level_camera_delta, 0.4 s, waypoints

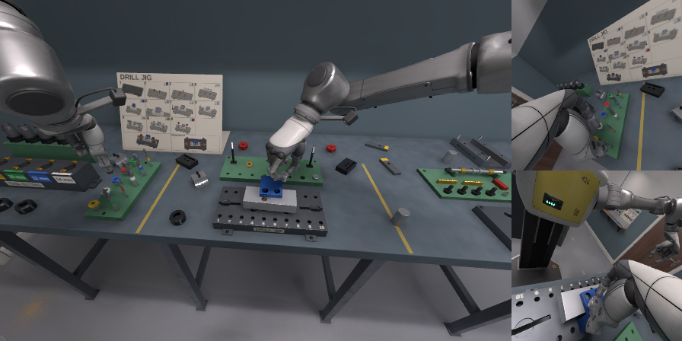R 73 339 379, -2 100 -2, -82 -3 -58, 8, tips 17 34 122, 18 67 123, 7 49 69, -11 46 61. L -342 274 352, 0 100 0, 64 0 -77, 15, tips 15 -28 134, 16 -73 135, 7 -47 80, -11 -43 71. Base. Head 5 40. Camera 465, 0 65 76, 100 0 0

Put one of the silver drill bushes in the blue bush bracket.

R483511479499500501492t500504499i501496499m500500500r500500500 L500500500500500500499t500500500i500501500m500501500r500500500
